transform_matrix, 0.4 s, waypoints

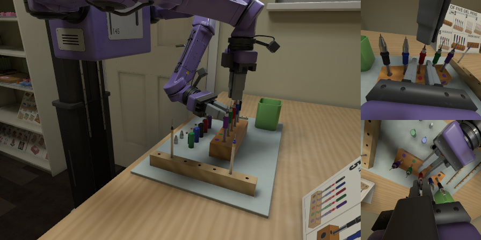R 528 -63 162, 0 0 -100, -61 79 0, 12. L 512 -57 95, 93 -30 -21, -30 -95 0, 24. Base. Camera 630 -701 333, -36 86 -37, 92 39 2
right matrix: -0.791 -0.611 -0.003 0.528 -0.611 0.791 0.001 -0.063 0.002 0.002 -1.000 0.162; gripper: 0.012
left matrix: 0.195 -0.303 0.933 0.512 -0.063 -0.953 -0.296 -0.057 0.979 -0.001 -0.205 0.095; gripper: 0.024
base: 0.000 0.000 0.000

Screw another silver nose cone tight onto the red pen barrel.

right matrix: -0.792 -0.610 -0.002 0.528 -0.610 0.792 0.002 -0.062 0.000 0.002 -1.000 0.151; gripper: 0.000
left matrix: 0.196 -0.304 0.932 0.520 -0.063 -0.953 -0.297 -0.060 0.979 -0.001 -0.205 0.094
